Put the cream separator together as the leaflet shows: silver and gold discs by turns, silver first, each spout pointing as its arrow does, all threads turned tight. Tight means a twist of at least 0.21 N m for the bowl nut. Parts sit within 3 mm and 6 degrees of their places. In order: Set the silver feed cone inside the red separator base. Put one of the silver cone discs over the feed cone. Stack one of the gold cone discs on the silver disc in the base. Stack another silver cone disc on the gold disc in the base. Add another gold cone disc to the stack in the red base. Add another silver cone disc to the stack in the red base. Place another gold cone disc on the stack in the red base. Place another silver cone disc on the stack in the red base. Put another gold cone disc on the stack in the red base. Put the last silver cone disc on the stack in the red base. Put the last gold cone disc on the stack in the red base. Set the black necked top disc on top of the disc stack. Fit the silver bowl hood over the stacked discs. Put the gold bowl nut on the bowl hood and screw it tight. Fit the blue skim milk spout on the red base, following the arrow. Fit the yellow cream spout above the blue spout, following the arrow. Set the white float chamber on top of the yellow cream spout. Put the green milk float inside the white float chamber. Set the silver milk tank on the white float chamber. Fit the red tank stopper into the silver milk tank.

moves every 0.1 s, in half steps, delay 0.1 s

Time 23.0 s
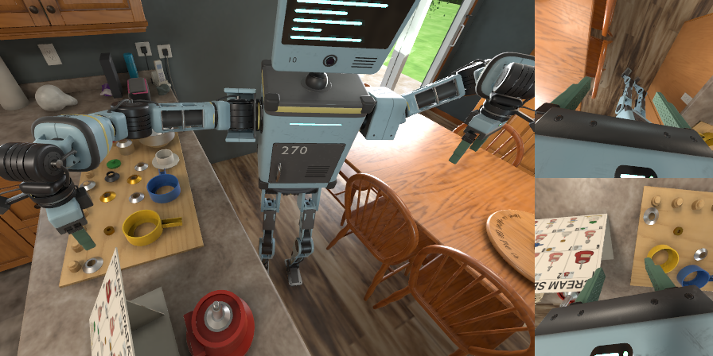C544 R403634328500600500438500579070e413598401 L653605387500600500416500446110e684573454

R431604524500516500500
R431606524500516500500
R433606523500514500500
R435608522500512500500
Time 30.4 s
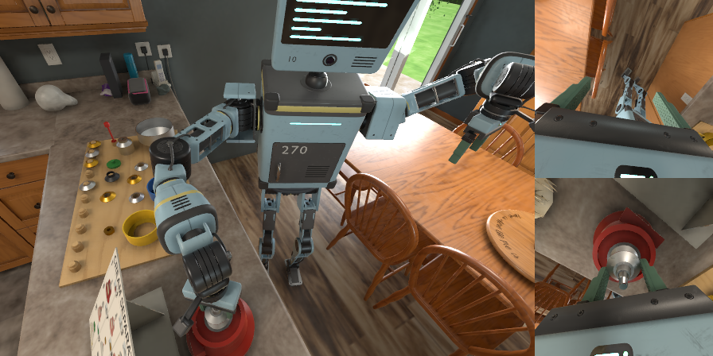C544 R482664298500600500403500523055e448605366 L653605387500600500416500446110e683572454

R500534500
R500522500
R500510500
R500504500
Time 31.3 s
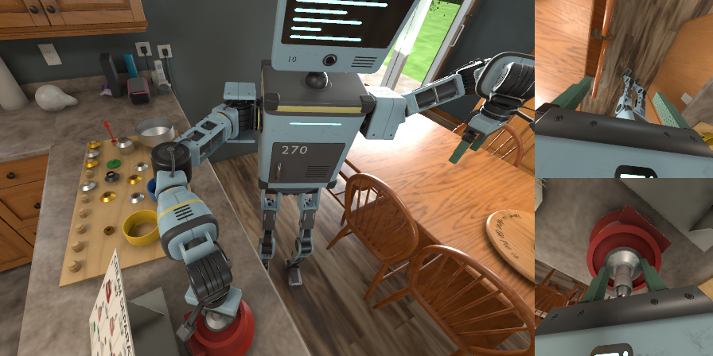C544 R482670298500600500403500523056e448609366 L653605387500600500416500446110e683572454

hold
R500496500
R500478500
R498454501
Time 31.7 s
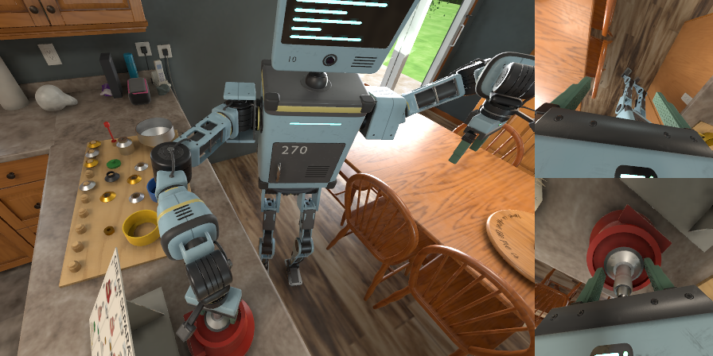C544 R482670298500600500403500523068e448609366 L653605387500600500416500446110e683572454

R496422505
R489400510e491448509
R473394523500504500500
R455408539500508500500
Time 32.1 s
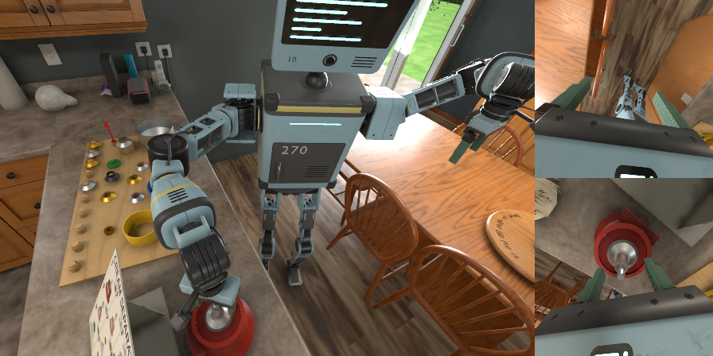C544 R481655299500600500403501523068e447601368 L653605387500600500416500446110e683572454

R433436557500514500500
R415468571502518499500
R404500581503522501500
R401518582502524499500
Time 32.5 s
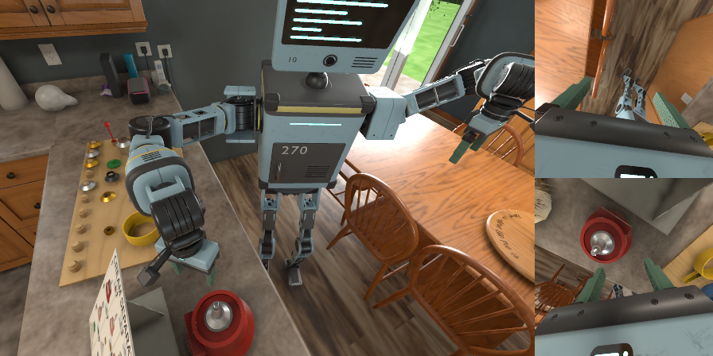C544 R467640311500600499406501533068e432595378 L653605387500600500416500446110e684573454

R401530582502528499500
R402532581500530500500
R403532583501530502500
R402532584502532499500
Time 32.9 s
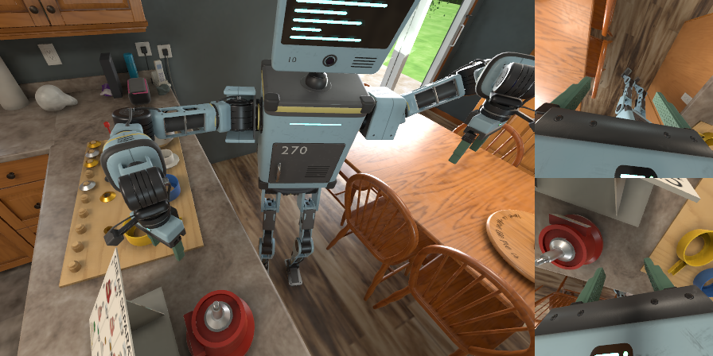C544 R446645329500600499414501551068e414601398 L653605387500600500416500446110e684573454

R402534581502534499500
R402534580502534499500
R402534581500534500500
R401532582500534500500
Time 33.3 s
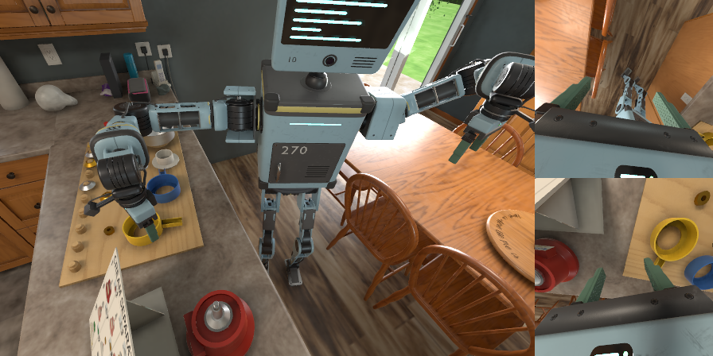C544 R428652345500600500427501569068e404609420 L653605387500600500416500446110e684573454

R402532581501534502500
R402532581503534501500e493538591
R402534581502534499500e501536585
R402534581500532500500e506530582
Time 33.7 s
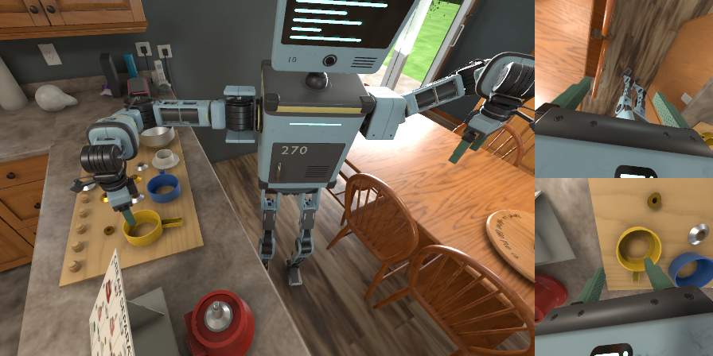C544 R405659366500600500450500587068e401616442 L653605387500600500416500446110e684573454

R402532581501532502500e510522576
R402534581501530502500e511522562
R403530579500528500500
R402534581500526500500
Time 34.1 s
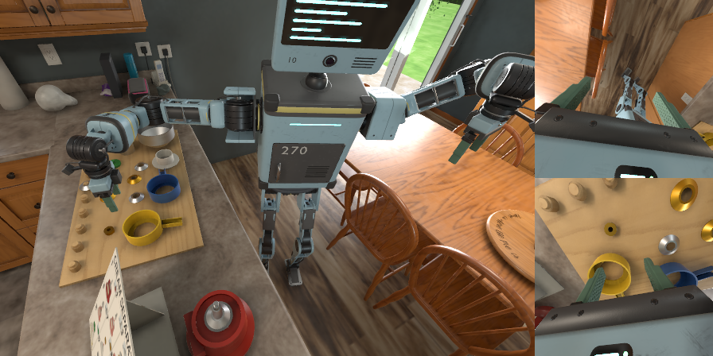C544 R384667384500600500473500596068e403622458 L653605387500600500416500446110e684573454

R402538581501524502500e511508539
R406542580501522502500e510512529
R416550572500518500500e506512517
R431556558500512500500e504508507
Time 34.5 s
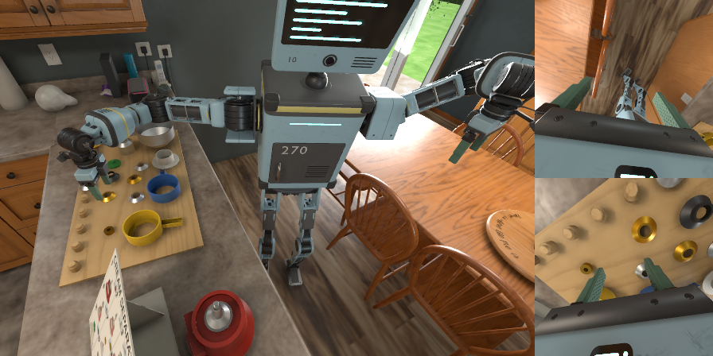C544 R363675403500600500491500600068e405624466 L653605387500600500416500446110e684573454

R458550533499506503500e501508502
R483540511e502512499
R496524500501500502500e501506497
R499512498
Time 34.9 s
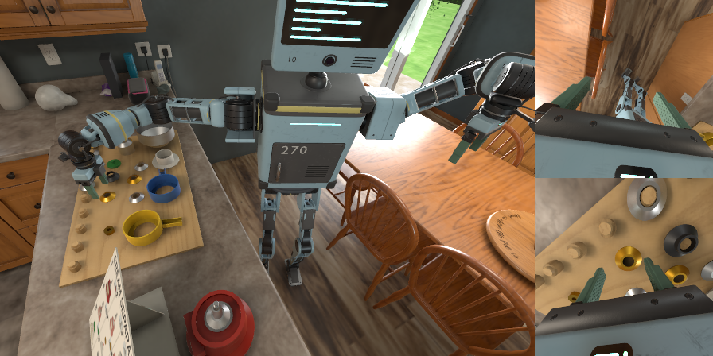C544 R354686411500600500497500600068e406626467 L653605387500600500416500446110e683573454

hold
hold
hold
R506512508
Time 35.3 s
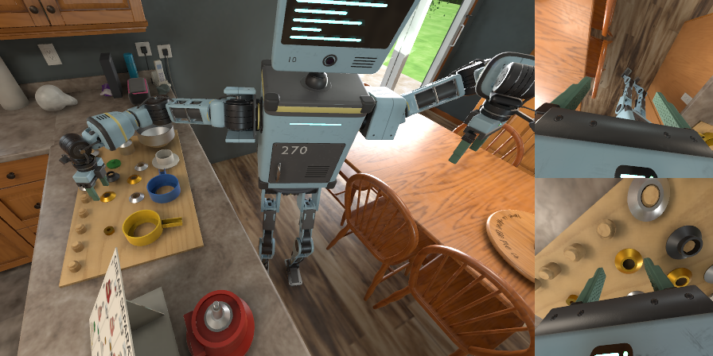C544 R353687411500600500497500600068e406626466 L653605387500600500416500446110e683573454

R512526514
R508534512
R505534504
R501530502
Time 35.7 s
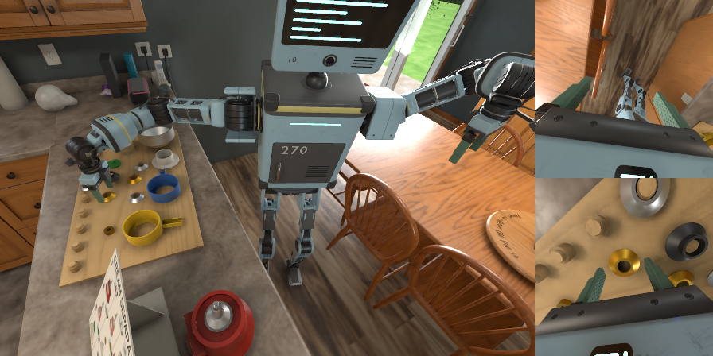C544 R355692413500600500497500600068e407627469 L653605387500600500416500446110e683573454

R500522500500502500500
R500512500
hold
hold
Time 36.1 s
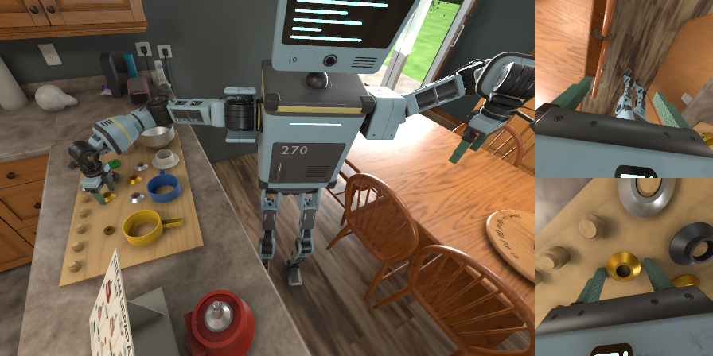C544 R355696414500600501497499600068e407628468 L653605387500600500416500446110e683573454

hold
hold
R500506500497500499483
hold
hold
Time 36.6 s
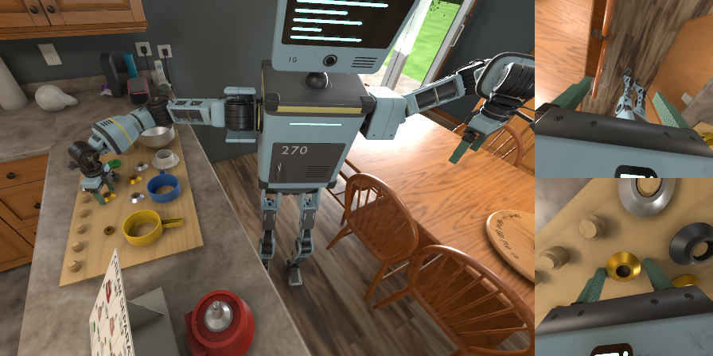C544 R355696414500600501497499600065e407627468 L653605387500600500416500446110e683573454

hold
R501502497e505512506
R501486497
R505466493
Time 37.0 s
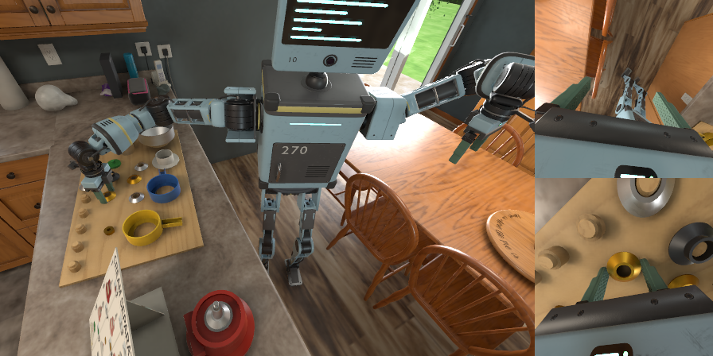C544 R355696414500600501497499600057e407628468 L653605387500600500416500446110e683573454

R527446477500496500500
R550434457500492500500
R572436438500488500500e496492493
R584446428502484499500e493494481
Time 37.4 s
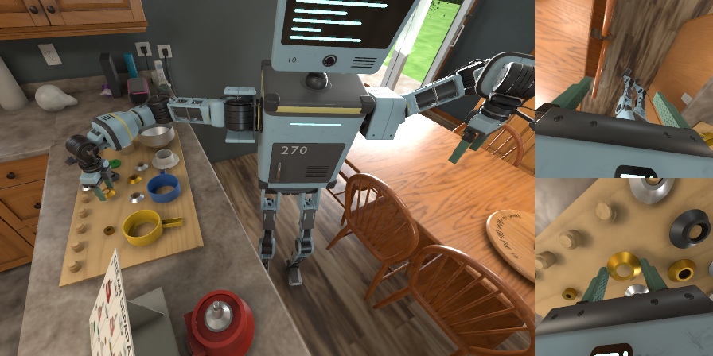C544 R361685409500600500494500600057e407626469 L653605387500600500416500446110e683573454

R588454421501482497500e489490470
R590458420499480498500e487488462
R591462419500478500500e486486451
R593460419500476500500e485484440
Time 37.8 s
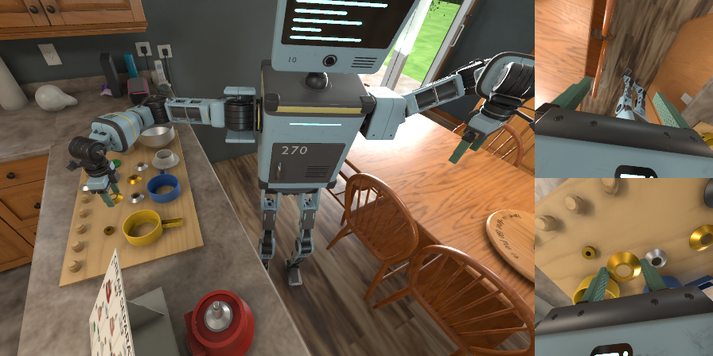C544 R379675392500600500481500598057e405624464 L653605387500600500416500446110e683573454

R593462419499474498500
R591462419499474498500
R592464421499474498500
R591462419500472500500
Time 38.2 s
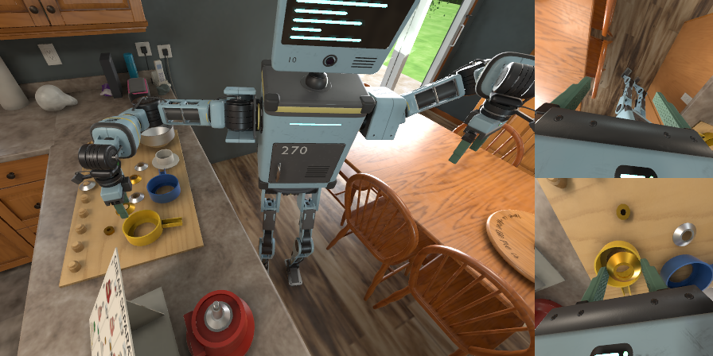C544 R399667374500600500463500593057e402619450 L653605387500600500416500446110e683573454

R591462419500472500500
R591462419500472500500
R592464421499472498500
R593468419499470498500
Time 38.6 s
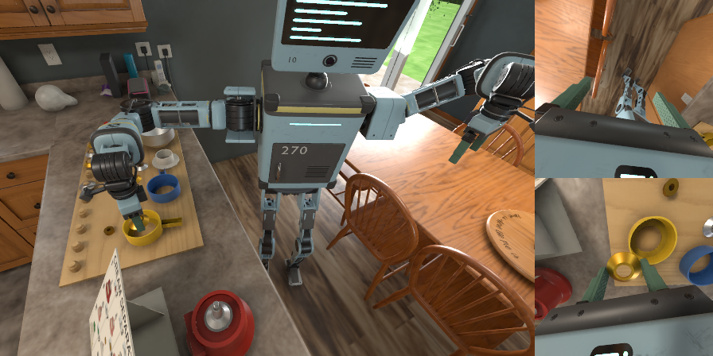C544 R418658356500600500444500583057e402612430 L653605387500600500416500446110e683573454

R595470418500470500500e534456399
R595472418500472500500
R593474419498474501500
R593482419500474500500
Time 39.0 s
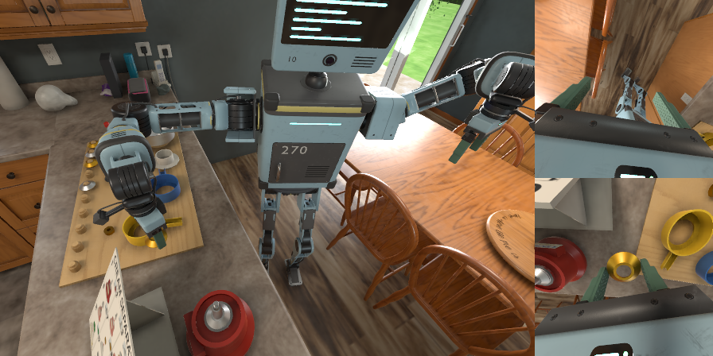C544 R438651337500600500428500569057e409603408 L653605387500600500416500446110e683572454

R595478418499474498500
R595480418497476499500
R595480418498478501500
R593484419500480500500
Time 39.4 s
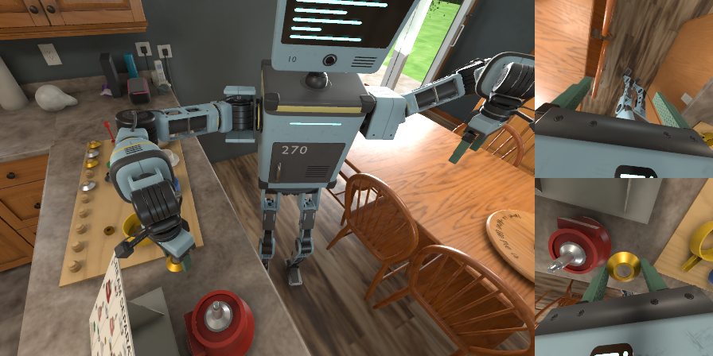C544 R458647319501600500416500554057e423598387 L653605387500600500416500446110e683572454

R589490423498482501500e596484428
R581496429498486501500
R555506449498492501500
R530514471497496499500
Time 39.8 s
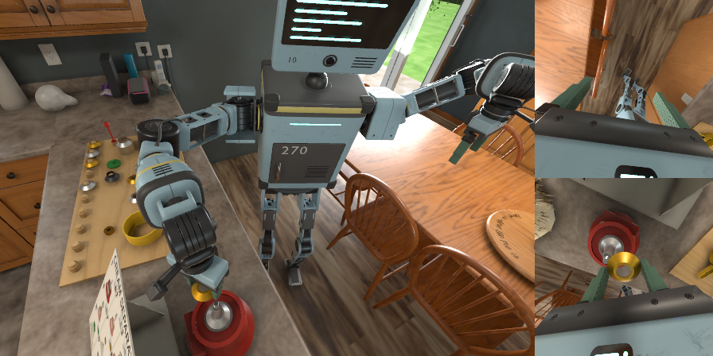C544 R477645302500600501409500542057e444595370 L653605387500600500416500446110e683573454

R512516487
R504508495
hold
R500500500
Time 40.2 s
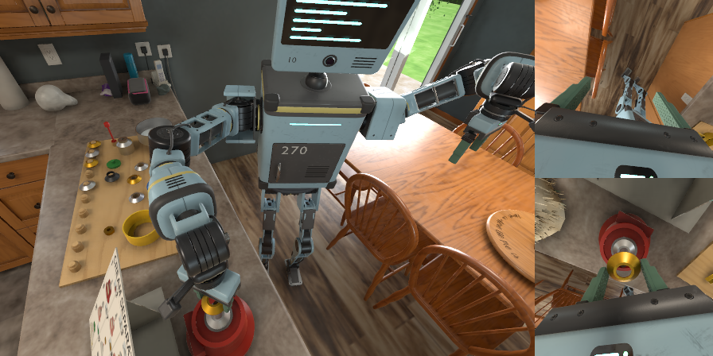C544 R482648298501600500408501540057e449596367 L653605387500600500416500446110e683573454

hold
hold
hold
hold
R500510500
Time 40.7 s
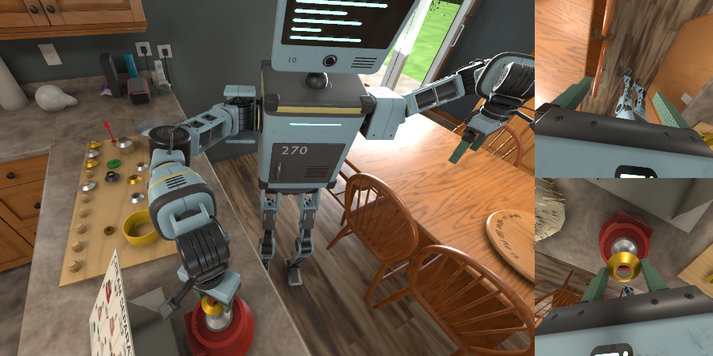C544 R482648298500600500408501540057e449596367 L653605387500600500416500446110e684573454

R500520500500498500500
R500526500
R500526500
R500530500
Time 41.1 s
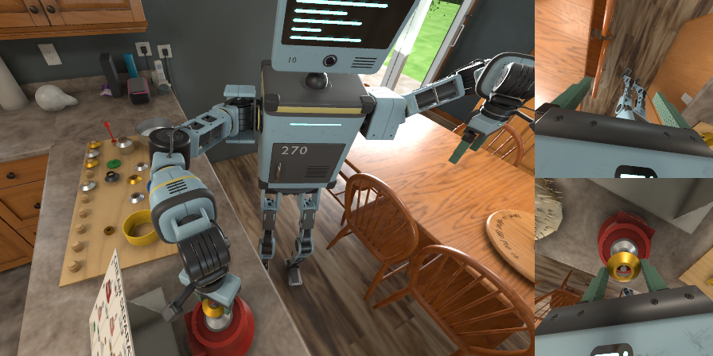C544 R482652298500600500408501539057e449598367 L653605387500600500416500446110e684573454

R500536500
R500544500
R500550500
R500548500
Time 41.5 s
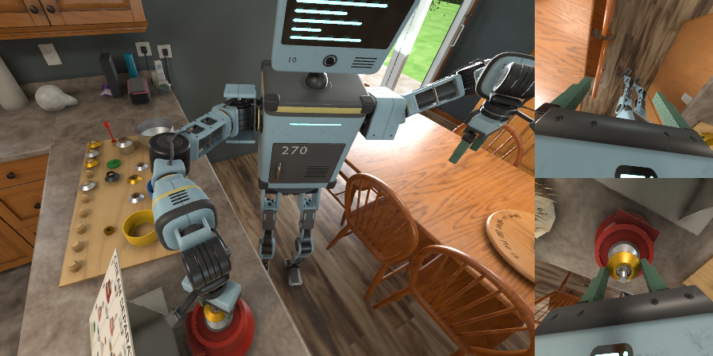C544 R482660298500600500408500539057e448602367 L653605387500600500416500446110e684573454

R500544500
R500532500
R500522500
R499510498
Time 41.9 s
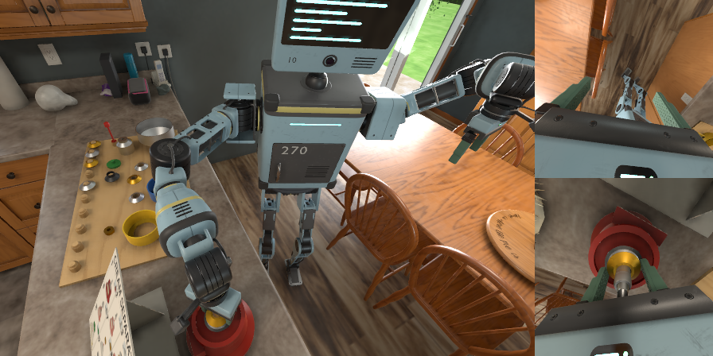C544 R482669298500600500408501539057e448606366 L653605387500600500416500446110e684573454

hold
R500500500
hold
R500500500500500500511
hold
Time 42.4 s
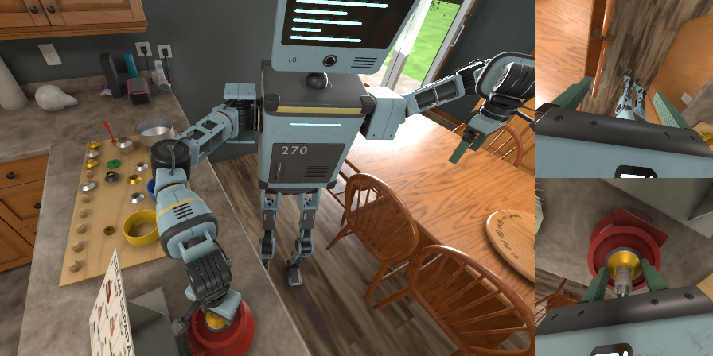C544 R482670298500600500408501539057e448607366 L653605387500600500416500446110e684573454

hold
hold
R500496500
R500480500
R498456501
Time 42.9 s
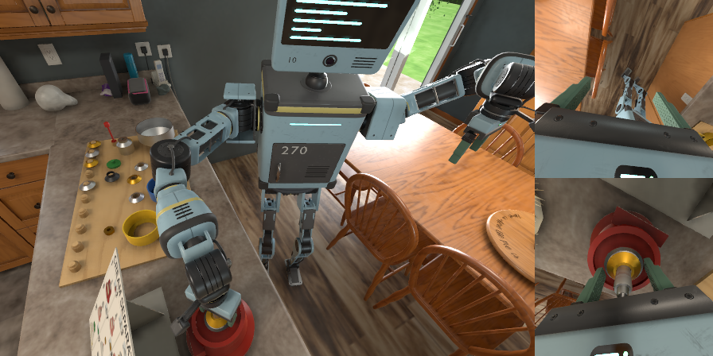C544 R482670298500600500408501539068e448607366 L653605387500600500416500446110e683573454

R496426505
R489402510500502500500
R476396523503504501500
R461408538503506501500e462452531
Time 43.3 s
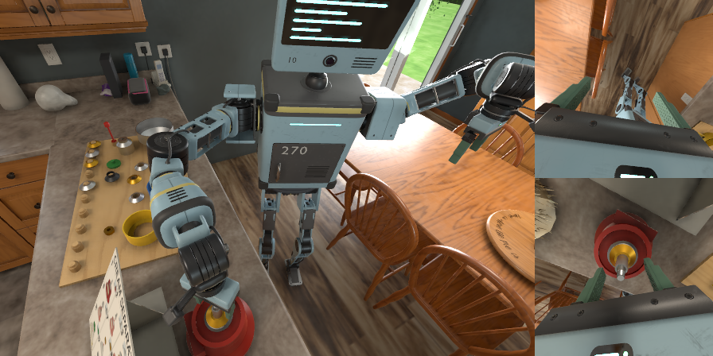C544 R480655298501600499408501540068e447600368 L653605387500600500416500446110e683573454

R439438556500510500500
R420470572500512500500
R410500582502516499500
R407520586502520499503
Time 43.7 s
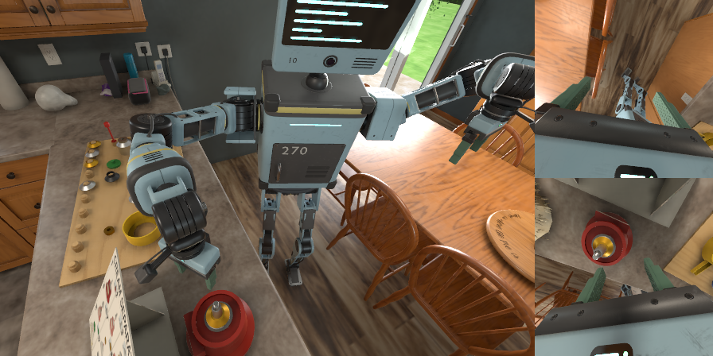C544 R468640310500600500411500546068e433593378 L653605387500600500416500446110e684573454

R408532588500520500500
R411536589500522500500
R412536588502524499500
R412536588502524499500
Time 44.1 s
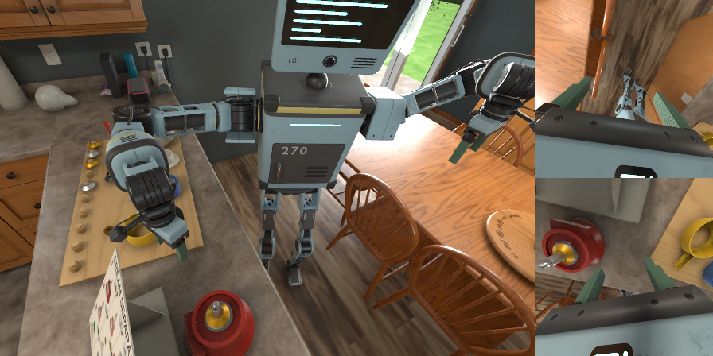C544 R449646330500600499419501559071e414600398 L653605387500600500416500446110e684573454

R415536589503524501500
R416536590503524501500
R416536590500526500500
R416538590500526500500
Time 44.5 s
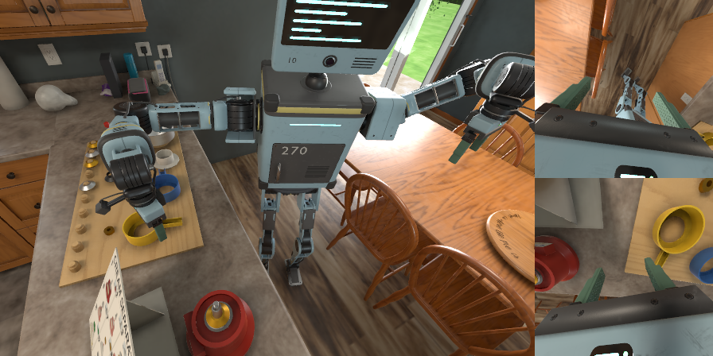C544 R431654350500600500432500573071e404609420 L653605387500600500416500446110e684573454

R417538592502524499500
R418536594502524499500e498544609
R420536595501524502500e506546609
R422536594501522502500e514540603
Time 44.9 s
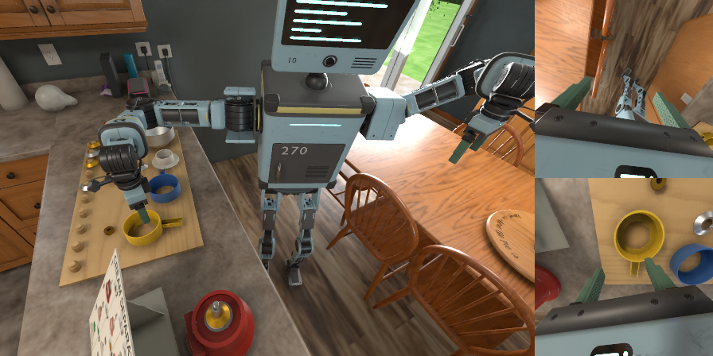C544 R413662370501600500447501585071e401618445 L653605387500600500416500446110e684573454

R420538595500520500500e522532599
R421540597502520499500e527530592
R423540596500518500500e530524586
R426546592501516502500e531520574
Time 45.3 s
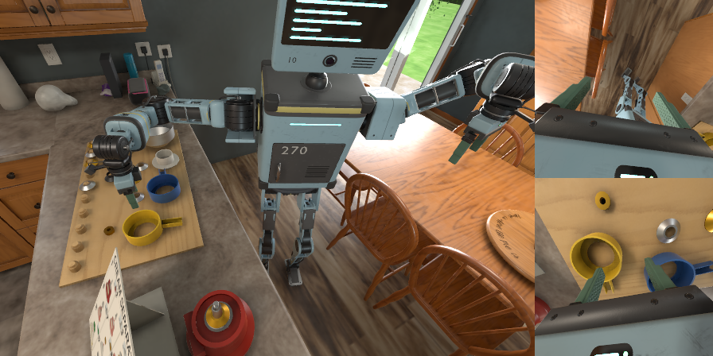C544 R397670391501600500461501592071e406626467 L653605387500600500416500446110e684573454

R436552582501512502500e529514561
R450556568501510502500e526514545
R469552541e515512526
R488542515500502500500e506510508
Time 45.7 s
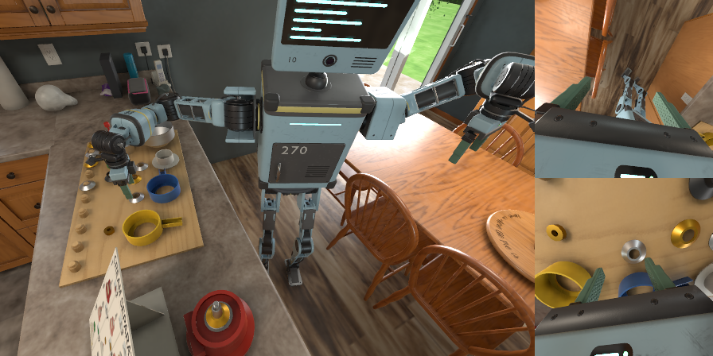C544 R383681410500600500471500596071e413629480 L653605387500600500416500446110e684573454

R496524502
R498512501
hold
hold
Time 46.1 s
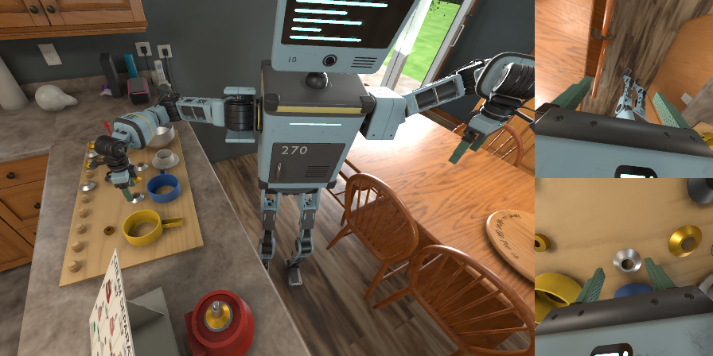C544 R382687412500600500471500596071e413631481 L653605387500600500416500446110e683573454

hold
R505514506
R508528512
R505534511
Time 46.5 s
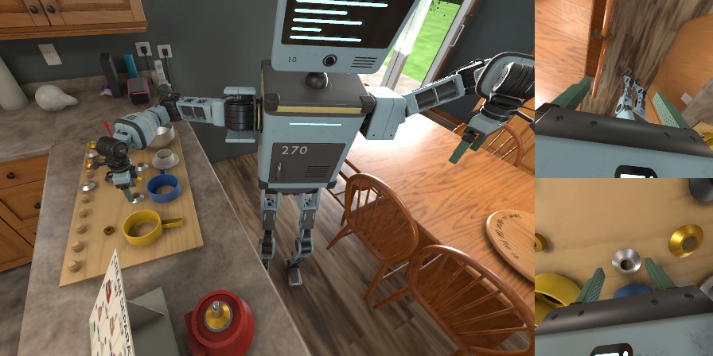C544 R382689413500600500471500596071e414631482 L653605387500600500416500446110e683573454

R503532505e505512502
R501528502
R500522500
R500512500
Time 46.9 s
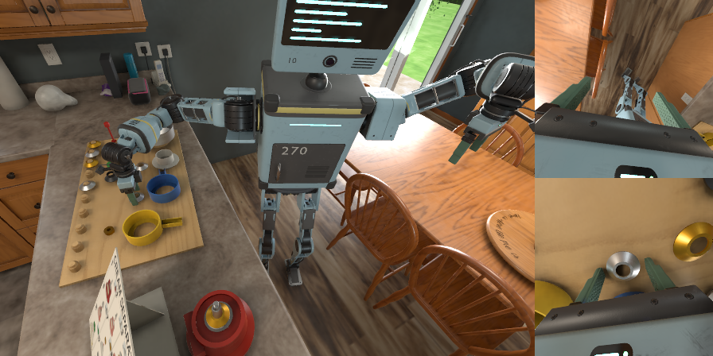C544 R383696414500600500471500596071e415633483 L653605387500600500416500446110e684573454

hold
hold
hold
hold
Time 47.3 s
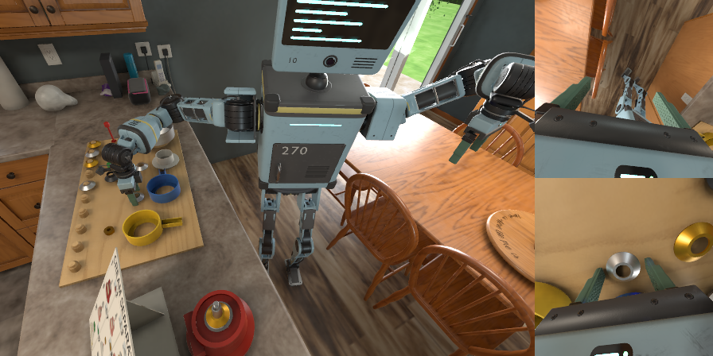C544 R383696414500600501471499596071e415633482 L653605387500600500416500446110e684573454

R500508500497500499481
hold
hold
hold
R500504496
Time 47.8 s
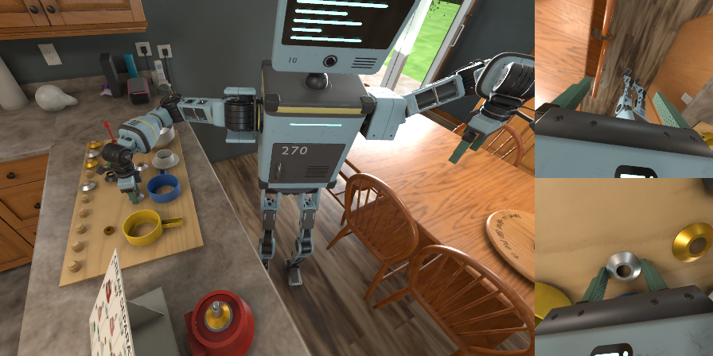C544 R383696415500600501471499596057e415633483 L653605387500600500416500446110e684573454

R500486496497500499494
R502462495
R507434492e496488500
R513418482500498500500e491488491
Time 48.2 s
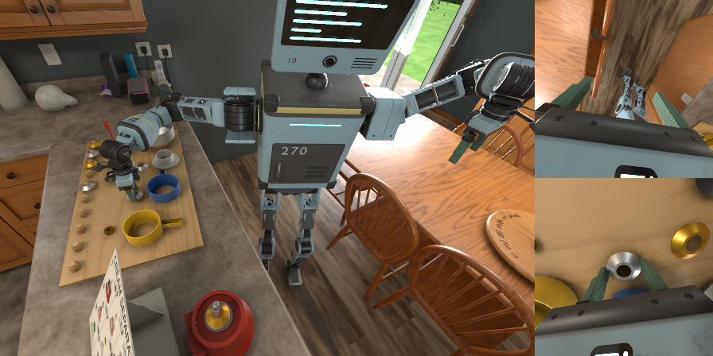C544 R383690414500600500471500596057e415631483 L653605387500600500416500446110e684573454

R528426459500494500500e482486473
R543442435502492499500e473486451
R557452414502488499500e466484434
R567458403500484500500e464478422
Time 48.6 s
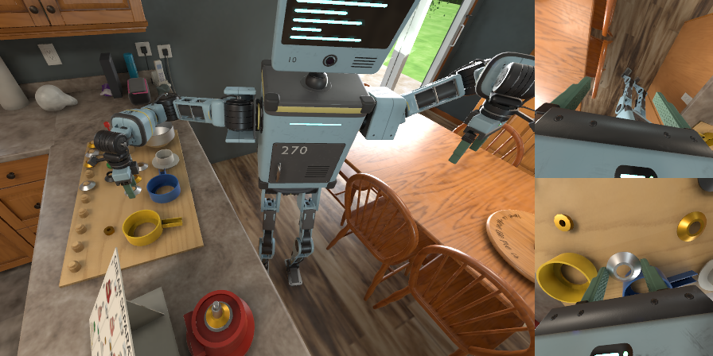C544 R390675403500600500467500594057e411629478 L653605387500600500416500446110e683573454

R571462398500482500500e466474412
R574462399500480500500e470472403
R576462398500478500500e477470397
R579462399499478498500
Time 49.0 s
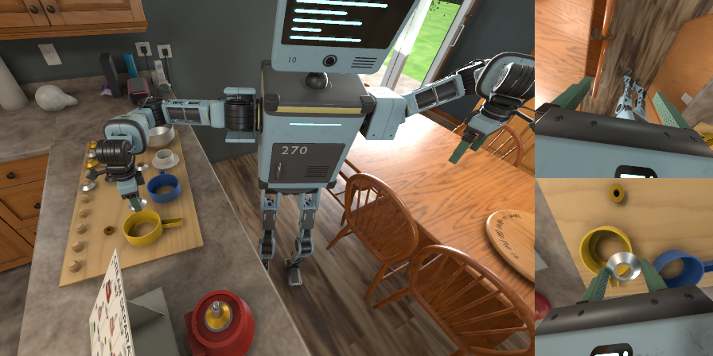C544 R405667380500600500454500589057e403623459 L653605387500600500416500446110e683573454

R579462401499476498500
R579462403498476501500
R581464404498474501500
R584464405500474500500
